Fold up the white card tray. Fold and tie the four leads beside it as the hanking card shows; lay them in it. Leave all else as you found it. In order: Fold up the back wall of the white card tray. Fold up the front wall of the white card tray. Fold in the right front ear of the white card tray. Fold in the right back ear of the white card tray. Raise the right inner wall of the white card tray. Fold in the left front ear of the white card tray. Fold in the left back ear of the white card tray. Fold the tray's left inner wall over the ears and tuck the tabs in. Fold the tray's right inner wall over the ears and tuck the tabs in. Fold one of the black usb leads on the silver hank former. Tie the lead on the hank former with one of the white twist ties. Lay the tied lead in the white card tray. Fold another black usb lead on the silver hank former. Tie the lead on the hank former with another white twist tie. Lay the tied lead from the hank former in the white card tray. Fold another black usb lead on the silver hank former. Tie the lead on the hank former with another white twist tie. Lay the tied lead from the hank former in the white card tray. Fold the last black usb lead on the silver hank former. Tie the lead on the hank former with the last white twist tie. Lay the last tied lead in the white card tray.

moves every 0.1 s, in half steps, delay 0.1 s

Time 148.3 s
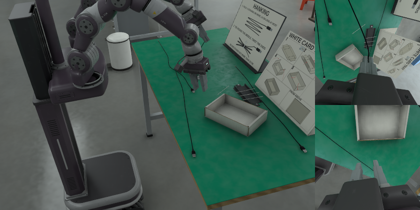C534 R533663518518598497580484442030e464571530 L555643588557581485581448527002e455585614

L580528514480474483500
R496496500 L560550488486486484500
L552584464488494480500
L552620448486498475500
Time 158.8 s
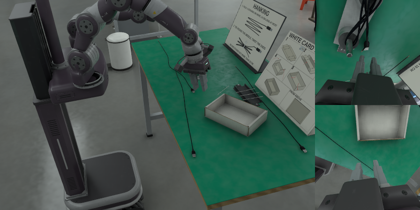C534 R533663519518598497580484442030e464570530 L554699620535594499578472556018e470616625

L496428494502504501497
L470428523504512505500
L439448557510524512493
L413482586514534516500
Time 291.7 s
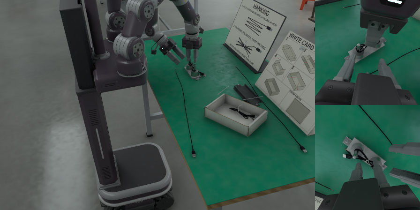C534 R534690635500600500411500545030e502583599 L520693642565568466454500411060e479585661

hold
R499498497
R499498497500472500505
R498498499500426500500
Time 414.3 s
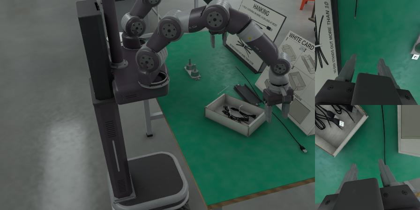C534 R607685486508600497598493518055e551586504 L579685659506600503402507480056e527583637

B527455500
B521464500
B515474500
B509486500
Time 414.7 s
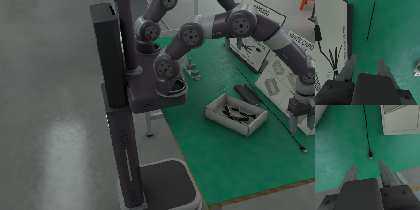C534 R623685471508600498598493518055e564586491 L595685644506600503402507480056e539583624

hold
hold
hold
hold
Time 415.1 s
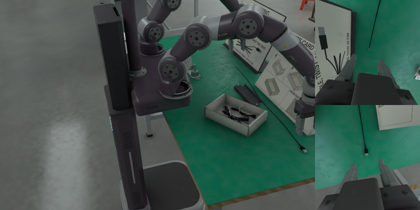C534 R623684471508600497598492518055e565586490 L595685644507600502402507480056e540583623

hold
hold
hold
hold
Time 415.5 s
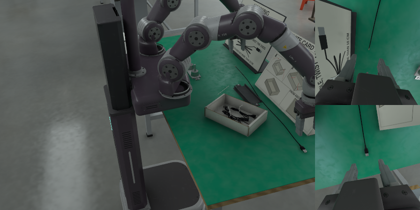C534 R623685470508600497598493518055e565586490 L595685643506600502402507480056e541583623

R498540504502502505477 L498540499497500505471
R502580505504504509471 L499580497495500509460
R504590506504504509500 L502592496497500510466
R503570504502504505500 L501576498499500506500
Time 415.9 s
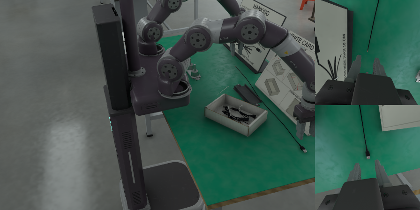C534 R624695471504600499599497516026e571596488 L595696643502600500402502480014e546593625

R497552501 L496560500
R495538502 L493546501
R495522502 L497526501
hold
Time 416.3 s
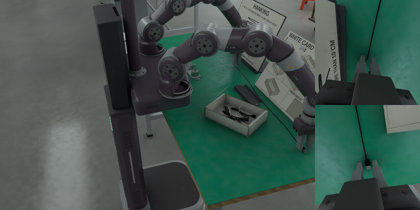C534 R624707471502600500599498515026e574602488 L595708643500600500402500480014e550600626

hold
L497498501
hold
R498500499 L497502501
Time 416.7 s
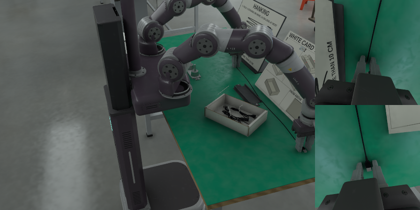C534 R624707471502600499599498515026e574602488 L595708643500600500402500480014e550600626

R500504500 L497504501
R499506502 L497506501
R497506501 L499506502
R497508501 L499508502
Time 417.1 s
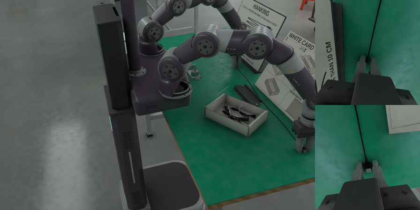C534 R624708471502600500599498515026e574603487 L595709643500600500402500480014e550601626

R497508501500500500474 L499508502500500500486
hold
L504506502
R506506501
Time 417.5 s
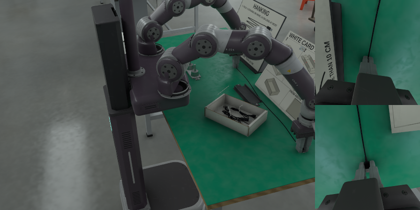C534 R623708471501600499599499515014e574604487 L595709643500600500402500480002e550601626

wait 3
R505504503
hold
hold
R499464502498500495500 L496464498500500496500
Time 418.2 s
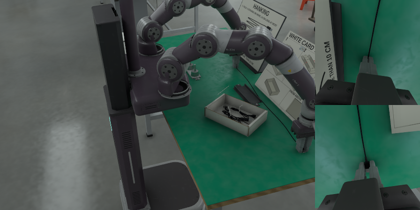C534 R623708471501600499599499515014e574604487 L595709643500600500402500480002e550601626

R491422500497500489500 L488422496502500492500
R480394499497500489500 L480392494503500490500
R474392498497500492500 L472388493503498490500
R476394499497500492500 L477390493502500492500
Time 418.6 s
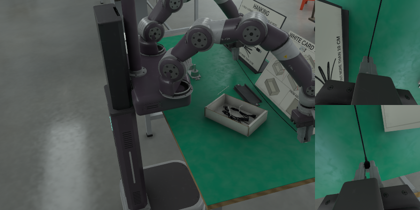C534 R621690471508600497598492515015e566588490 L592691642507600502402507480002e541584623

R480396499497500492500 L481394493504500493500
R482398500496500494500 L481394493504500493500
R483404498496500494500 L480400494502500492500
R487436500 L486434497
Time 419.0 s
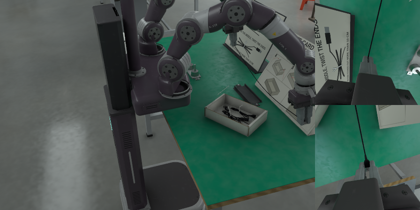C534 R617670471514599495598487515013e554574493 L589669640513599505403514480002e529570618

hold
hold
hold
hold
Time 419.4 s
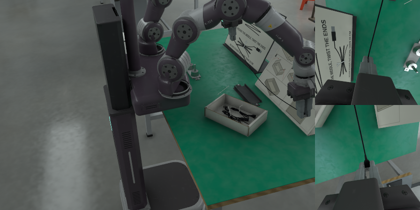C534 R617667471514599495598487515013e553573493 L589667640513599504403513480002e527569618

hold
R494496499 L494496499
R496496500
hold
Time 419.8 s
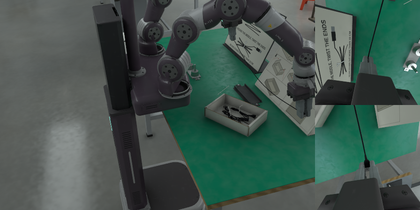C534 R616666471515599495598486515013e553572493 L588666640513599504403514480002e527569618

L497498501
hold
hold
B498501500
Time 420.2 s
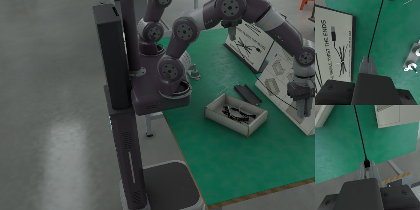C534 R616666471515599495598486515013e553572493 L588666640513599504403514480002e527568618

B493504500
B485510500
B476515500
B468520500
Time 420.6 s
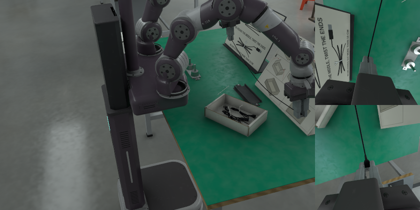C534 R611667472514599495598487515013e546572495 L582666641513599504403513480002e520568620

R492494503 B460525500
B454529499
B448532499
B444535500
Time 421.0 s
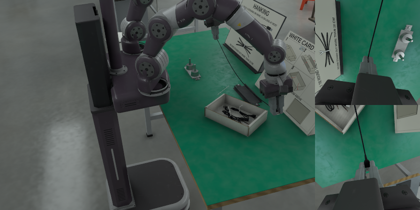C534 R589666479515599495598486515013e525572502 L561666648513599504403514480002e499568626

B442537500
B441537500
B440537499
B441537499
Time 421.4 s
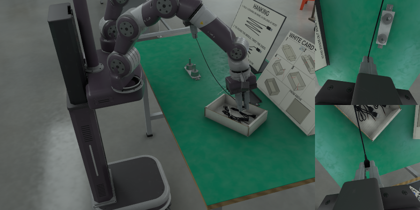C534 R561666488515599494598486515013e497572510 L533666657513599504403514480002e472568635

B443536500
B447533500
B452529500
B459526500
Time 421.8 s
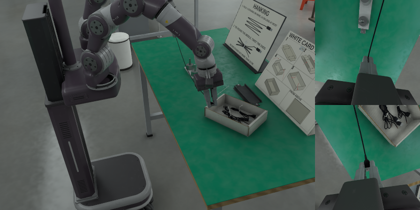C534 R535666495515599494598486515013e472572518 L507666665513599504403514480002e447569643

B466522500
B473517499
B481511500
B491506500
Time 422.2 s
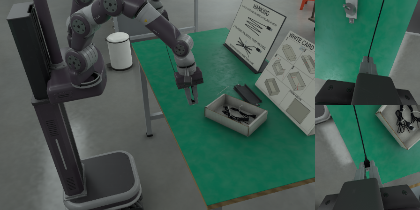C534 R522666500515599494598486515013e459572522 L494666669513599504403514480002e433569647

hold
hold
hold
hold
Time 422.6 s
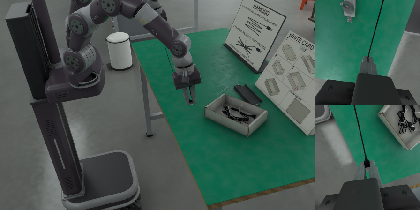C534 R522667500514599495598487515013e458572523 L494666669513599504403513480002e433569647

hold
R509506548503500499500 L497508546502496496500
R526516594 L501520590505492496500
R534522618503498499500 L502526614506490496500
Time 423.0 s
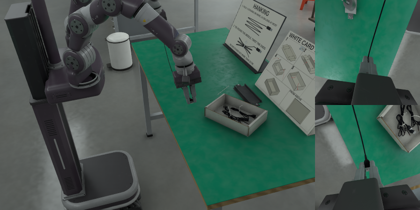C534 R524668508515599495598486515013e460573527 L494668677514599506404515478002e434571651

R531520619504498500500 L500524614506490496500
R528520616507500499500 L497522611507492495500
R529520614507500499500 L498520609508492493500
R531520615 L500520610510490494500
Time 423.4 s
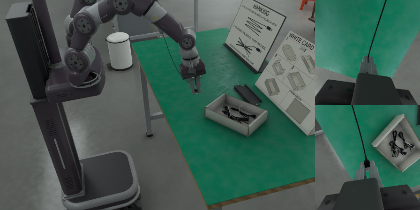C534 R532673536514599499598486515013e465576537 L494674703517598511406520472002e436577663

R533520616505498498500 L499522612509490496500
R533520616505498498500 L499524612507490495500
R528518607505500498500 L499522603507492495500
R516512569 L499512567505494496500
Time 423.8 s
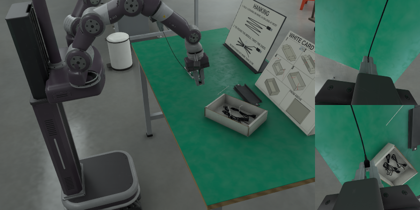C534 R537677556515599501598485515013e471582547 L494678723519597515408523468002e438587674

hold
hold
hold
hold
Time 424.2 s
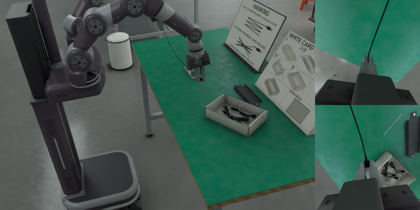C534 R538678560515599502598484515013e472583549 L494679726520597517409524467002e438588676

hold
R502500501 L500500500
R503500499 L503500499
hold
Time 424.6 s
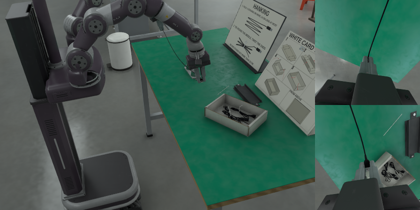C534 R539678560515599502598485515013e472584549 L495679726520597517409524467002e438589676

hold
hold
hold
L499498502
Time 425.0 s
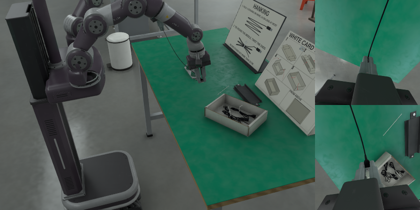C534 R539678560515599502598485515013e472584549 L495679726520597517409524467002e438589676

L496498507
L495498511
L495498511
L495498509
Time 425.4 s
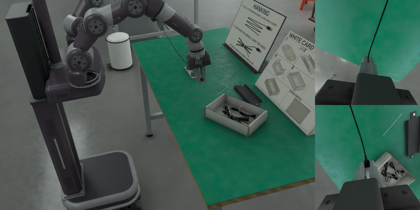C534 R539678560515599502598485515013e472584549 L494679728520597517409524467002e438590677

L495498509
L499498497
L500496496
hold
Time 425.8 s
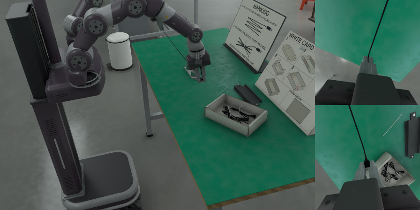C534 R539678560515599502598485515013e472584549 L494679729520597517409524467002e438590677

hold
hold
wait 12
R541502508502500492500 L538502508506500492500
R581508517505500482500 L579506516513500484500
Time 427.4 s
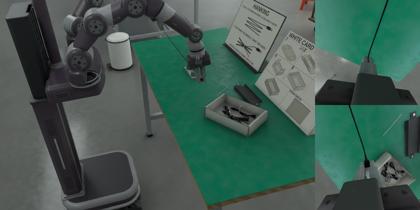C534 R541678561517598502597483515013e473585549 L497679729522596518409526467002e439592677

R597516521505500478500 L597512521516500481500
R589520519502500479500 L589516519514500482500
R556528513502500487500 L557526511508500488500
R522540505502500496500 L522536505
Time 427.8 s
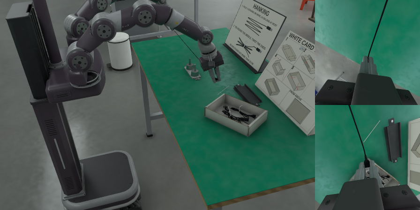C534 R559683565528596505595472514013e481596551 L514684733531592526412538470002e446603678

R499544497499500502500 L498542499500500500500
R487544495499500506500 L487542495497500505500
R480538494498500508500 L480536494496500507500
R477532493498500508500 L477532493495500506500
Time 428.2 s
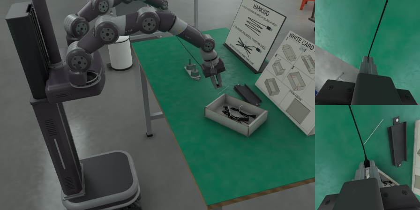C534 R558692565525597504596475514013e483602551 L513693733528593524412535469002e447609679

R477532493498500508500 L477532493495500506500
R480532494499500506500 L480532494
R488520496500500504500 L488520496498500504500
hold
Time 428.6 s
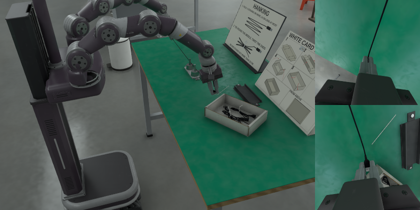C534 R554698564520598503597479515013e484605551 L509699732525594521410531468002e447611680

hold
hold
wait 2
R497498496 L496496498
hold
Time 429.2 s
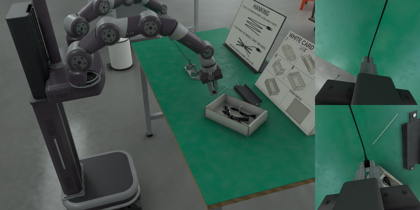C534 R554698564520598503597480515013e484605551 L509699732525594521410531468002e447611680

hold
hold
L498496499
R487498498499506502500 L495498497500498500500
R435498491502534514500 L481504493496494503500
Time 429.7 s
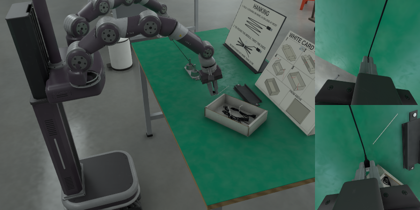C534 R554698563520598503597480514013e484604551 L509699732525594521410531468002e447611680

R376496488503564529500 L465510489493490505500
R345494499504572531500 L465510489492490507500
R341494517501568525500 L475508492493492505500
R348494539501564516500 L482508491495494504500
